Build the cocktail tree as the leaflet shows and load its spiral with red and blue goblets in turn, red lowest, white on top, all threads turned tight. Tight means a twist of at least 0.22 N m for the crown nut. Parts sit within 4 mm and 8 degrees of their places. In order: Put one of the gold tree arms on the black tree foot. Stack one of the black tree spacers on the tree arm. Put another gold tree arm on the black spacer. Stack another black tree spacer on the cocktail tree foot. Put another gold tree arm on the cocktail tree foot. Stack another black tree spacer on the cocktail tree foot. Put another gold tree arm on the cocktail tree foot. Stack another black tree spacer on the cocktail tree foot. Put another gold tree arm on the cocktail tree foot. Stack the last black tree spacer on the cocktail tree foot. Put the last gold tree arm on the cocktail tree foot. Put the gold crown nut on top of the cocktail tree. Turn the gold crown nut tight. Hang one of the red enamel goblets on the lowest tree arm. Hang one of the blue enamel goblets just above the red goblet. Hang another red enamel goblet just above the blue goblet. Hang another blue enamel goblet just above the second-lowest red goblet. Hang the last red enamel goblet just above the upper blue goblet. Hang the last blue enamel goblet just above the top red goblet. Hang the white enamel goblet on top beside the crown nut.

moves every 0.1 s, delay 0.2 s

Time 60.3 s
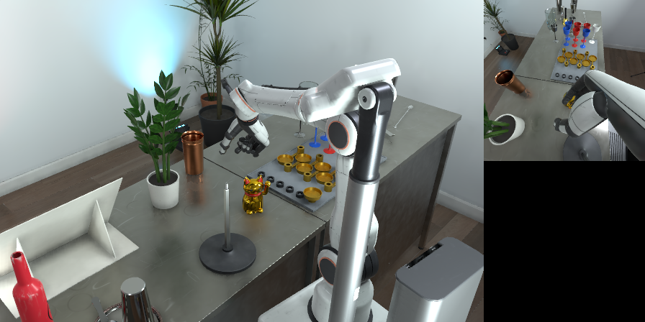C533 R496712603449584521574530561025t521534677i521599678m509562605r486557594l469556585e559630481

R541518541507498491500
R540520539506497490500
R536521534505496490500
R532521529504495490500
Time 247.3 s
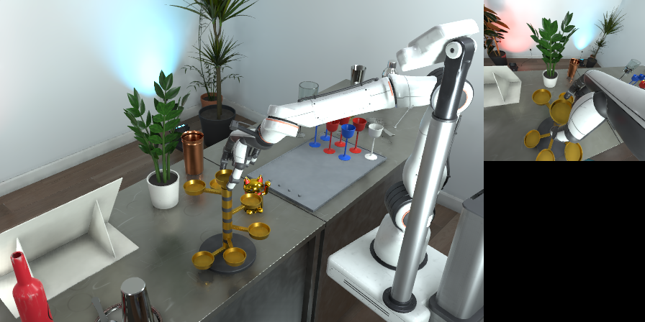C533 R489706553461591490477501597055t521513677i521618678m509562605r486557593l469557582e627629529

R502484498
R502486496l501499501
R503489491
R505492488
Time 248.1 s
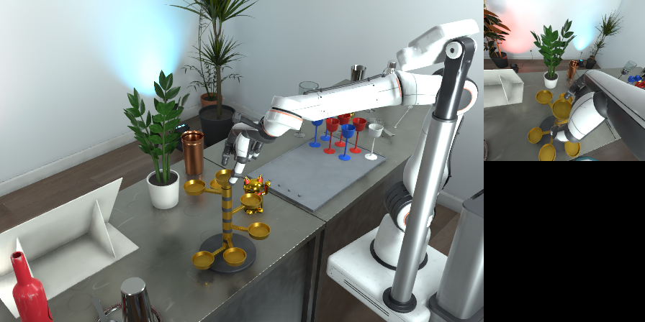C533 R490697546461591490477501597055t522514677i521618678m509562605r486557594l470555584e630630529

R503513496
R502511499
R501506501
hold
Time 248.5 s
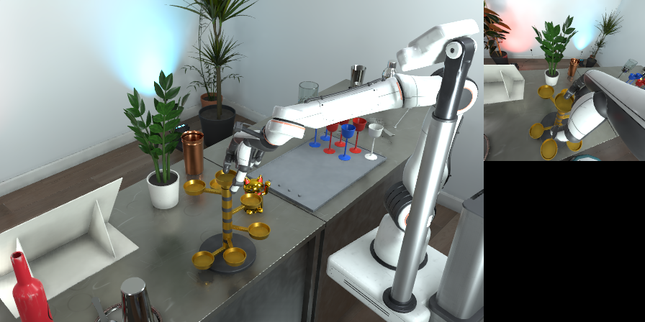C533 R491702543461591490477501597055t522514677i521618678m509562605r486557594l470555584e630630530

hold
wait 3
R502499502
hold
hold
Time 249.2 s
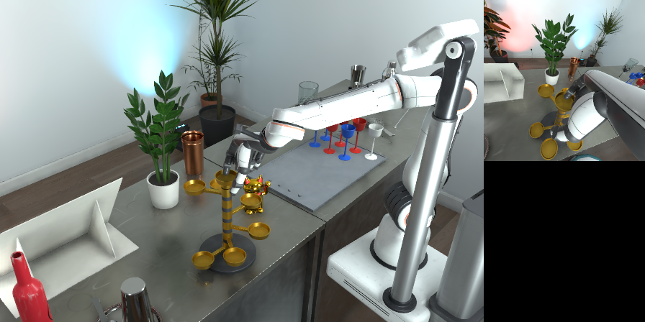C533 R491703543461591490477501597055t522514677i521618678m509562605r486557594l470555584e630630530

hold
R506500501
R517502502
R523503496
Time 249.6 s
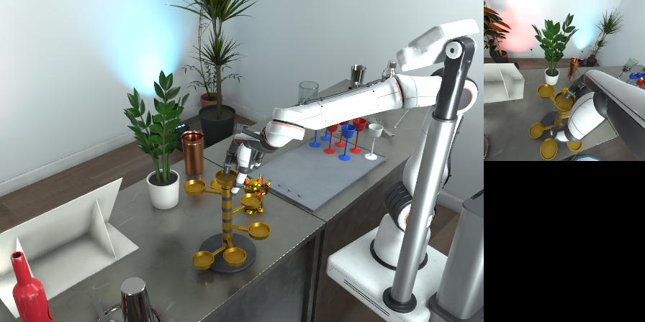C533 R492703543461591490477501597055t522514677i521618678m509562605r486557594l470555584e631630530

R515504479
R500505468500500499500i500501500
R484506474
R473506489i500497501
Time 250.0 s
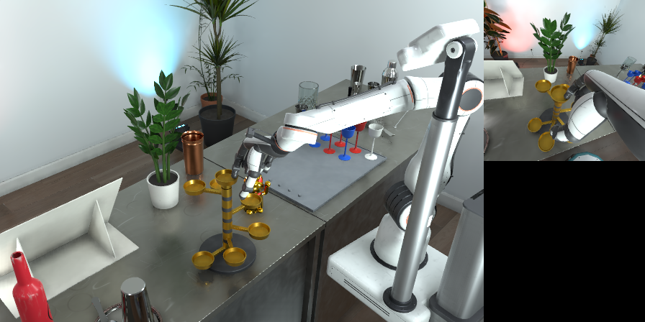C533 R497704536460591491477500597057t522514677i521622678m509562605r486557594l470555584e634630532

R470505509i500496501
R477505527i500496501
R492505537
R508505535
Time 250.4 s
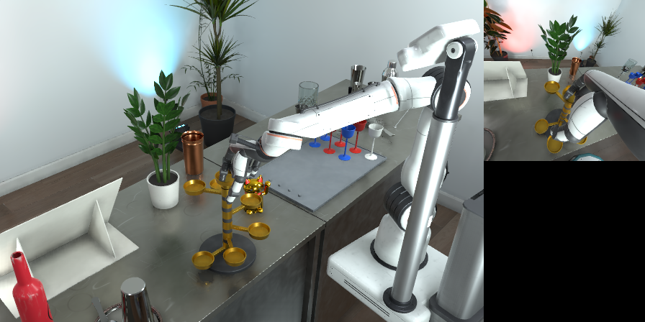C533 R487704536461592492478499597054t522514677i521617678m509562605r486557594l470555584e625629530

R523505522i500507500
R530504504i499510500
R529504484i498512500
R518504470i498511500
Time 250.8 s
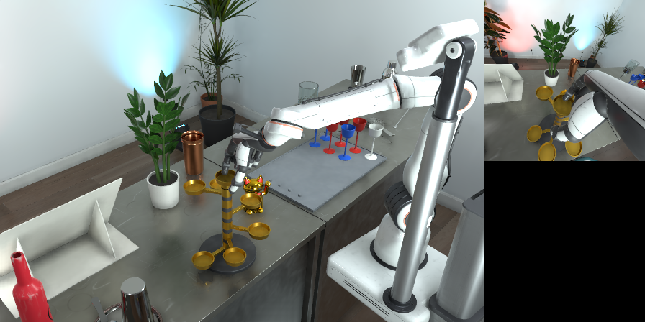C533 R492704547461591490477500597051t522514677i523612678m509562605r486557594l470555584e629630529

R501504465i498507500
R485504471i498500500
R472504488i499496500
R469505508i500494500
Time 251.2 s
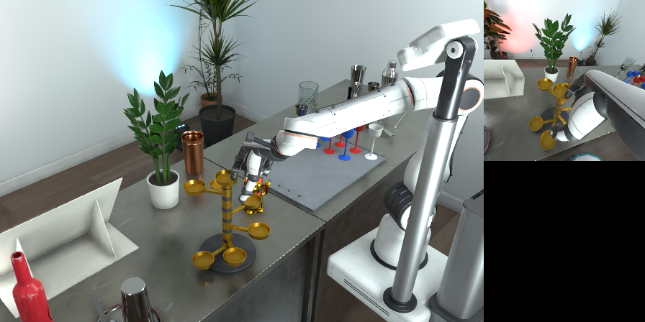C533 R497705535460591491478499597059t521514677i520627678m509562605r486557594l470555584e634630532

R477505527i501495500
R491505537i501497501
R508505536
R522505524i501504501
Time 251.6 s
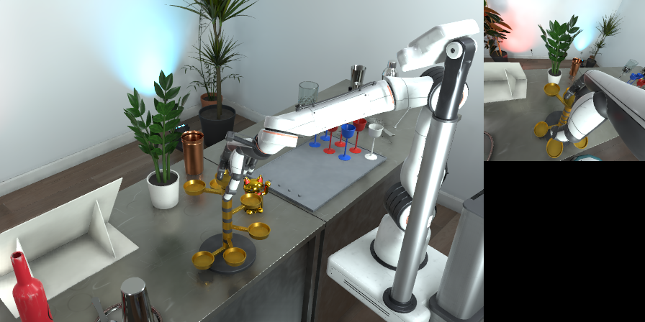C533 R486705540461592491478500597054t521514677i520617677m509562605r486557594l470555584e623629529

R530504504i500509500
R529504486i499511500
R518504471i498510500
R503504466i498507500
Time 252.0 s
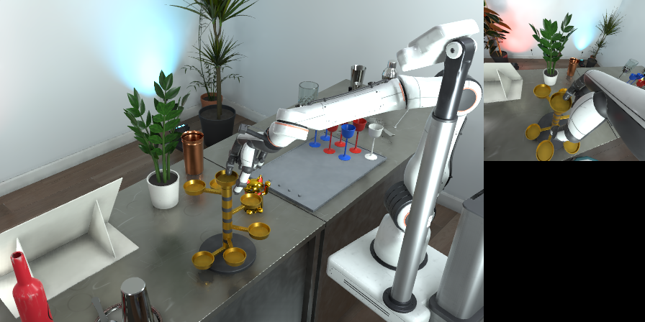C533 R496705544460591490476500597054t522514677i523617678m509562605r486557594l470555584e635631531

R485504471i498500500
R473504486i499496500
R469505507i500494500
R476506525i501495500
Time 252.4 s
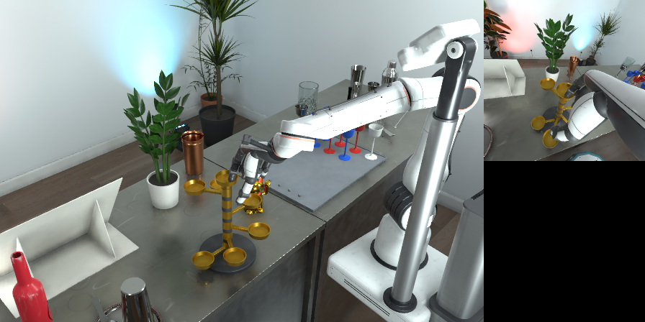C533 R494705533460591492478499598058t521514677i520626678m509562605r486557594l470555584e632630532

R490505537i501497500
R506505536
R521504524
R530504507i500509501
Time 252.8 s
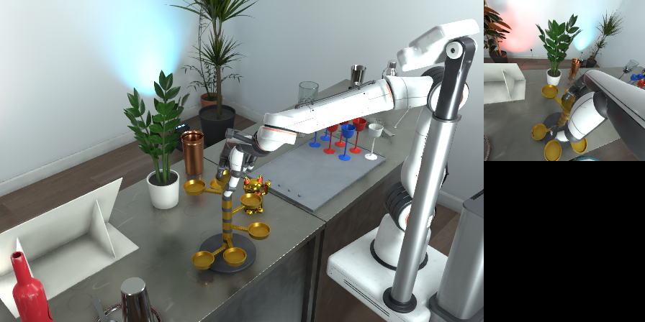C533 R487705545461592491477500597051t521514677i522611677m509562605r486557594l470555584e625629529

R529504486i499510501
R520504472i498511500
R503504465i498507500
R487504470i498501500
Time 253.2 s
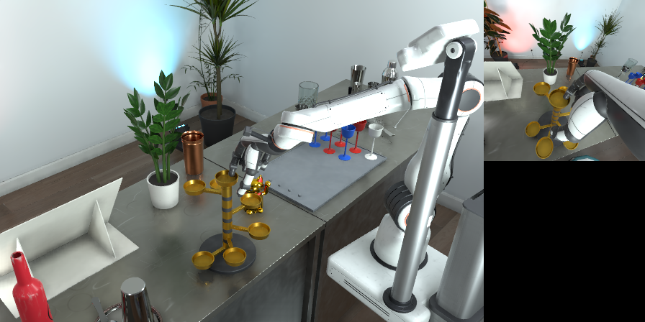C533 R497705543460591490477500597055t522514677i523620679m509562605r486557594l470555584e635630530

R473504485i499497500
R469505505i500494500
R475505525i501495500
R489505533i501497500
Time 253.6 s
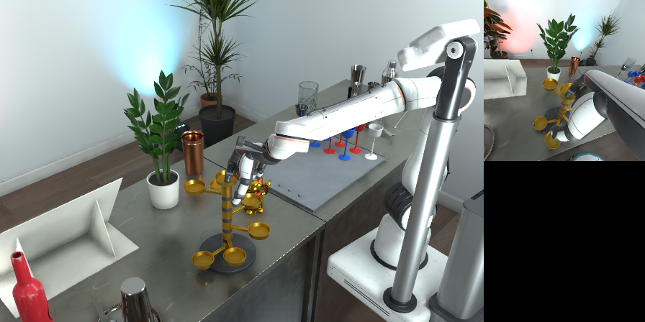C533 R491705533460591492478499598057t521514677i520624678m509562605r486557594l470555584e628630531

R508505527i501499500
R518505516
R514504508i499505501
R506504503i498505501
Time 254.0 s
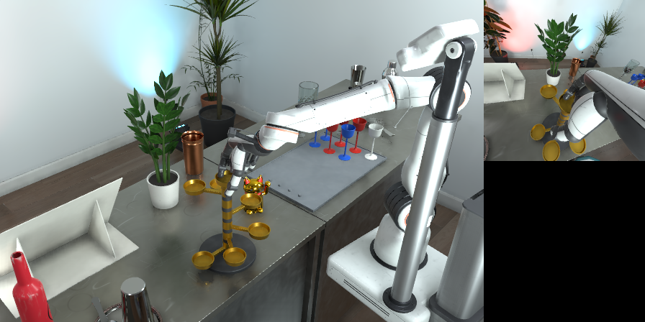C533 R490705544461591491477500597053t521514677i523616678m509562605r486557594l470555584e628630530

hold
Ri498506500
R506505503498499499500i498506500
R517504506498495499500i498507499
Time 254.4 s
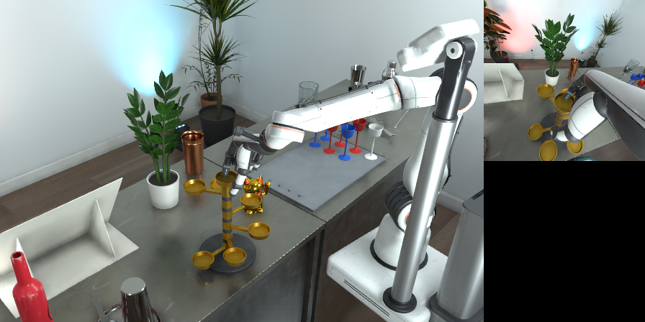C533 R491705545460591491477500597053t522514677i522616679m509562605r486557594l470555584e629630530

R525504502498492499500i497507499
R524504487499491499500i497507499
R515504475499492499500
R501504473498492499500i497501500
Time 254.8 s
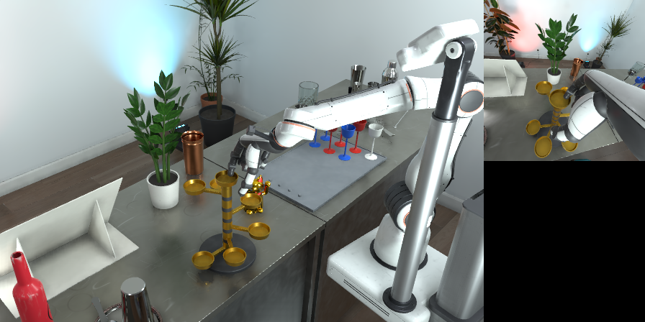C533 R498705543461591486466500594057t522514677i522623678m509562605r486557594l470555584e640632530

R488504481498490499500i499496501
R477504496498489499500i501494501
R475505513497490499500i502494501
R479506528497490499500i502497500
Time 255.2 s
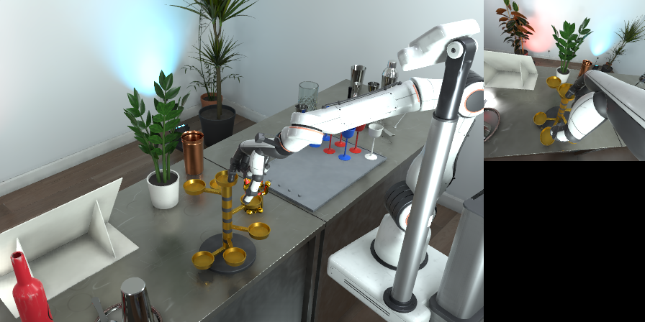C533 R495705535464591482453499589056t521514677i519622678m509562605r486557594l470555584e638631531

R491506535498490500500
R506506534498490501500i501503500
R519505526498491501500i500508501
R530504513499491500500i500511501
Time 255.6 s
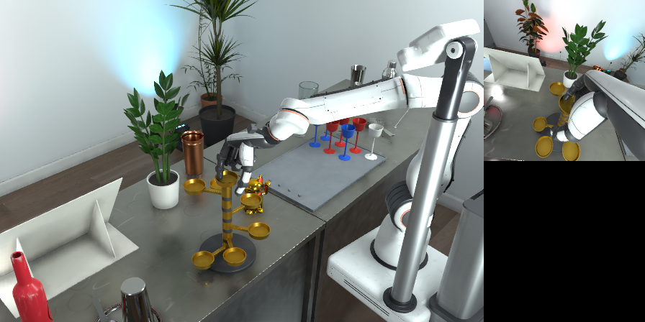C533 R490706545468592476442500581051t521514677i522611677m509562605r486557594l470555584e635630528

R533503497499491499500i499511500
R529504484499491499500i498508500
R517503477499491499500i497502500
R501503476499491499500i498496500
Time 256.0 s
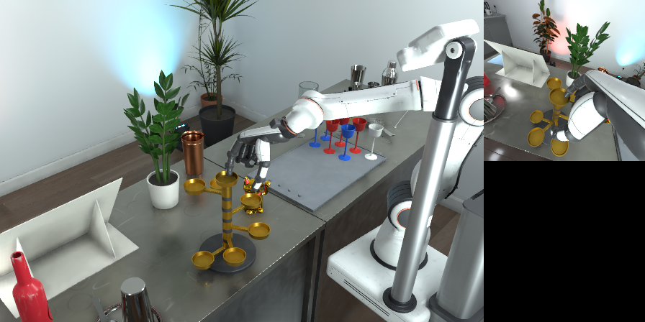C533 R502706547470591471430500572058t522514677i523625678m509562605r486557594l470555584e645633523

R486504483499490498500i499493500
R474505497498490498500i500492500
R470505511498490498500i501493500
R475506525498490499500
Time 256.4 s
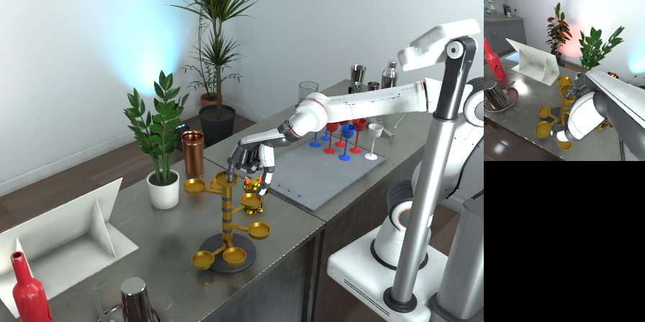C533 R499706540475591468420499560055t521514677i520620678m509562605r486557594l470555584e644633524

R486506532498490500500
R503505534498490500500i499509501
R519504528498490500500i498511501
R531504515499491499500i498511501
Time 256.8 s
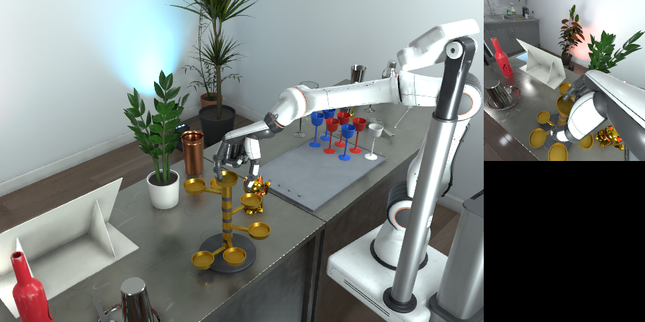C533 R493706549480591464413500549051t521514677i523610677m509562605r486557594l470555584e633630524

R533504501500492499500i497510500
R529503489500491498500i496504500
R516503481499491498500i497497500
R499503479499490498500i499493500
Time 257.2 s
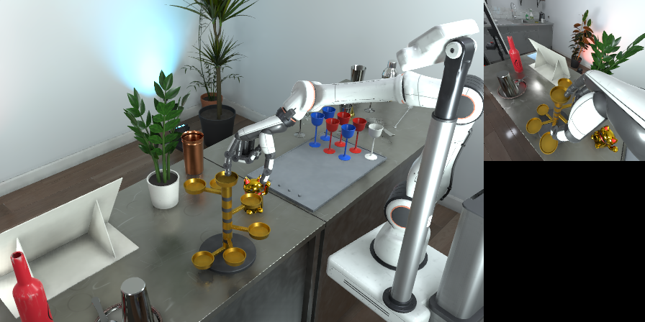C533 R505707553484591461407499536059t521514677i522628678m509562605r486557594l470555584e635631520

R483504484499489497500i500491500
R470505495499489497500i501492500
R469506508498490498500i502495500
R481506520498490499500
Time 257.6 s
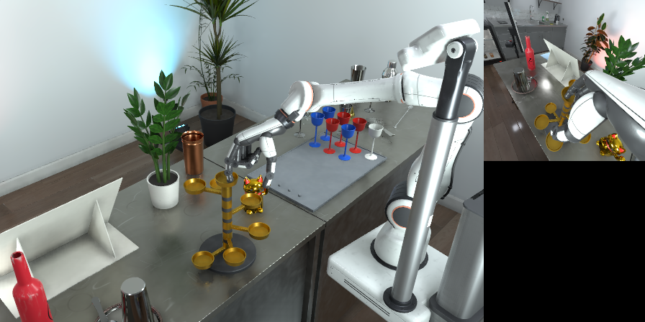C533 R503706546490591460402499522055t521514677i519619678m509562605r486557594l470555584e634631521

R494506524499492499500i500508501
R500505516499496499500i498510501
R501505507i498510500
Ri497510500
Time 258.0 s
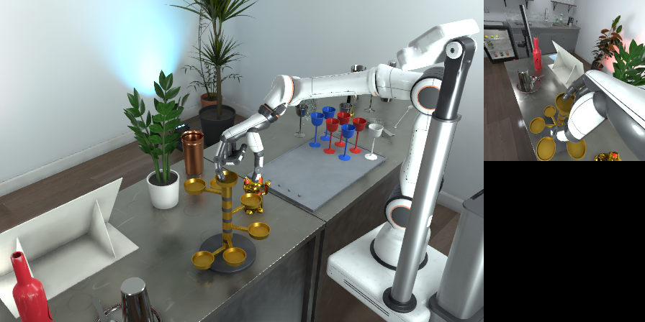C533 R497706552496591458400500508052t522514677i523613678m509562605r486557594l470555584e619629529

R500505503i497511500
R500497501500500499500i496511500
R499492502i496512500
R495487503501500498500i499503500
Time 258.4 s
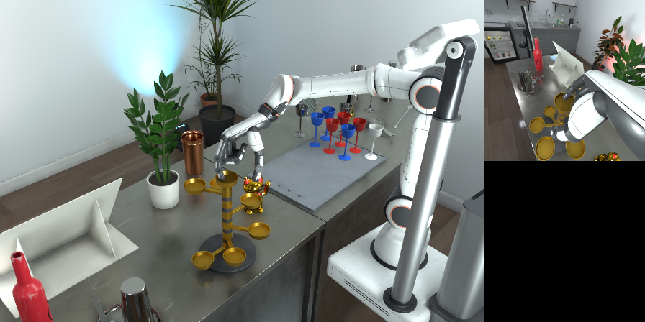C533 R497706552496590458400499507056t521514677i521621678m509562605r486557594l470555584e619629529

R488484504502498498500i500499500
R482487503501496499500
R481495502501496500500i501496500
R485501502501497500500
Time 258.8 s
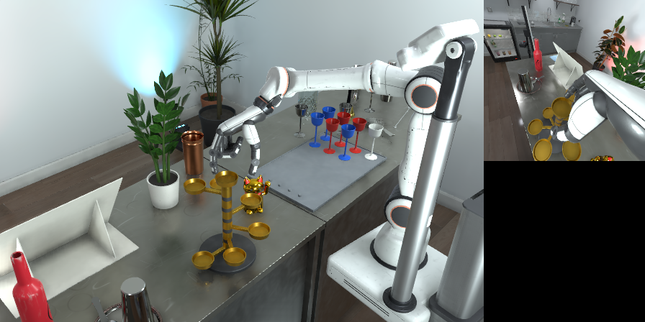C533 R493701554499591459400501505057t521514677i520623678m509562605r486557594l470555584e616629531

R493501501500498500500i501497500
hold
hold
hold
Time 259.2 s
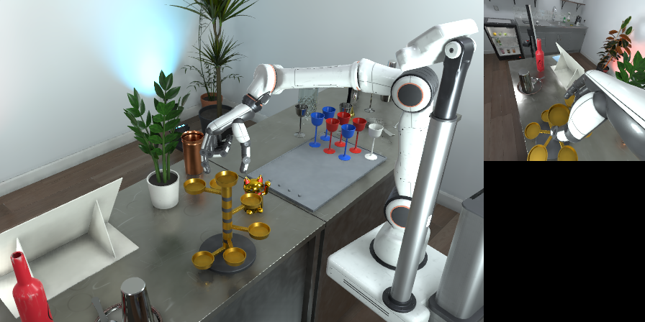C533 R488701554502591460400502501055t521514677i521619678m509562605r486557594l470555584e609630535

hold
hold
R502499499
hold
hold
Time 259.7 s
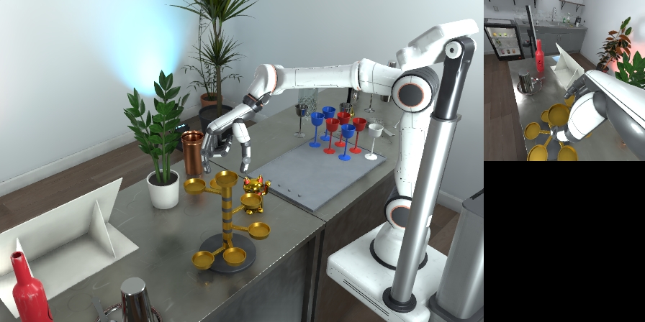C533 R488701554501591460400502501055t521514677i521619678m509562605r486557594l470555584e609630535

hold
R502505499500500501500
R503511498500499502500
R503513499
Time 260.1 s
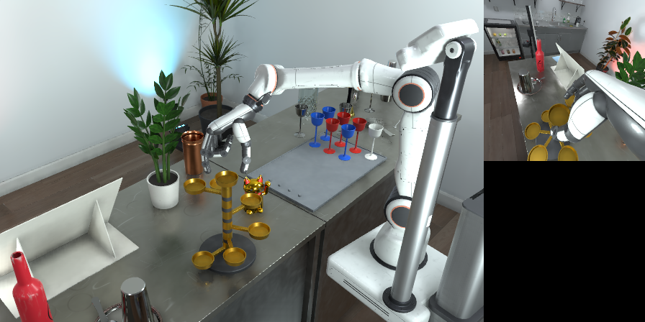C533 R488701554501592460400501501055t521514677i521619678m509562605r486557594l470555584e610630534

R502511500t500502500i500498500
R502510500t500505500i500496500
R501507500i500496500
R501503500t500504500i500495500
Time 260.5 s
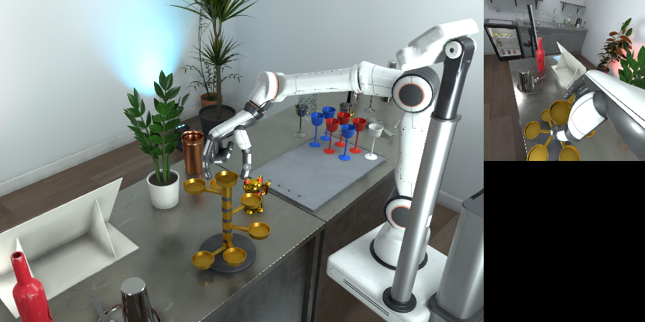C533 R488707553500591460400500500052t522516677i521617678m509562605r486557594l470555584e609630535

Rt500504500i500495500
R502499500t500504500i500495500
Rt500504500i500495500
Rt500504500i500494500
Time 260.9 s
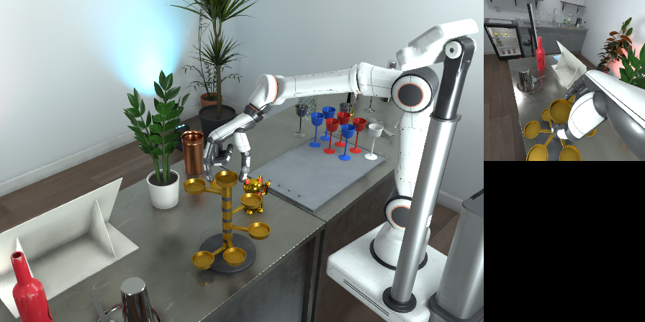C533 R488708553500591460400500500045t522520677i521612678m509562605r486557594l470555584e609630535

Rt500499500i500494500
Rt500503499
Rt501513498i502487498m500500497r500500497l500501498
R502499500500501500500t501524496i502479495m500499495r500500496l501500496
R502499500500505500500t501526496i503475495r500500496l501501496
R503499500500509500500t502527496i503474495m500500495r500500496l501501496
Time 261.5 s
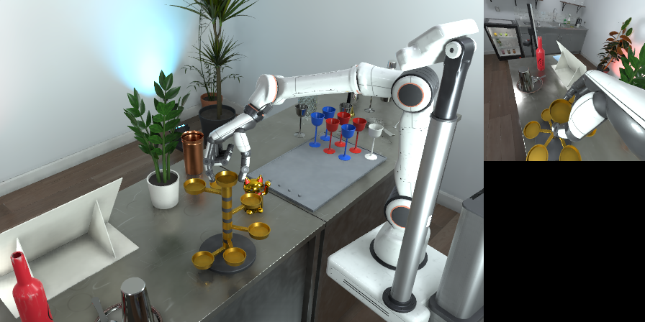C533 R488708553500592460400500500040t522523676i521607678m509562605r486558593l470556584e609630535

R503498501500512500500i503475495m500500495r500500496l501501497
R503499500500513500500r500500496l500501497
R503499500501515501500i502474494m500500496r500501496l500501497
R504499500501517500500m500500496r500501496l500501497
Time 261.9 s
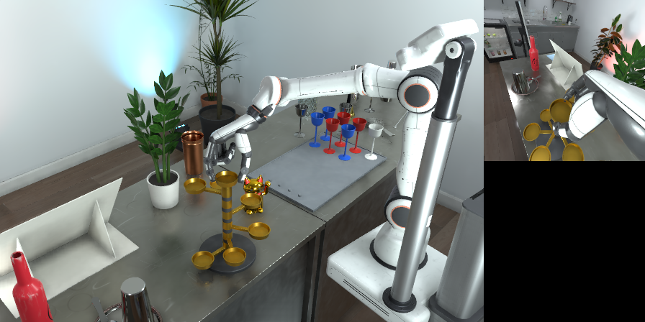C533 R488708553496591459401501512038t520524676i522606678m509561598r486557588l470557578e613629532

R504499500501518500500
R504499500501519500500t504525495m500501496r499501496l500501497
R504500500501519500500
R504500499501519500500
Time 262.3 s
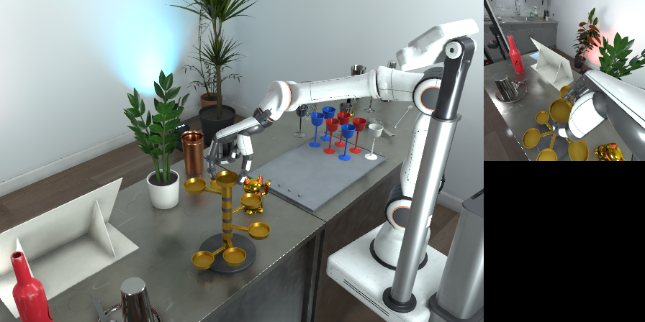C533 R488708553486591462407501536038t520525676i522606678m509561593r486558583l470558575e621629528

R503500499501518500500m500502498r500502499l500501499
R503500500500518499500
R502500500500518499500
R502500499501518499500
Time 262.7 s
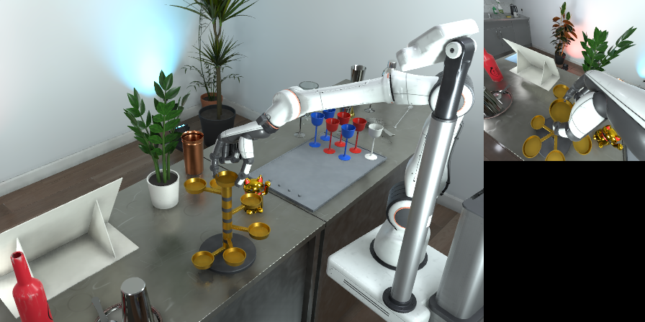C533 R489708553475591467420500560038t520525676i522606678m509563590r486559580l469559573e629630526

R503500499501518499500t506526496r499501499
R503501499500519499500
R503501499500521499500
R502501498500522499500
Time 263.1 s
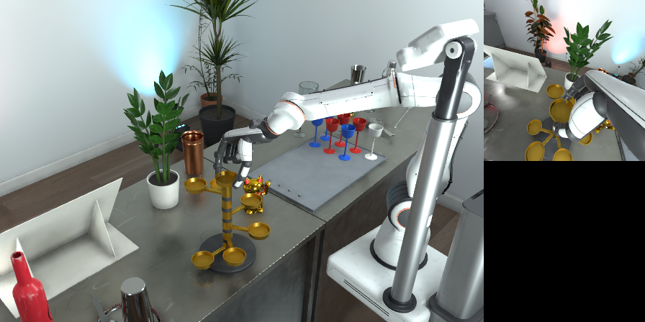C533 R489708553468591475438500579039t520525676i522606678m509564589r486561580l469560572e632630526

R502501498501522499500
R502501498501522499500
R502501499500521499500
R502501499500520499500
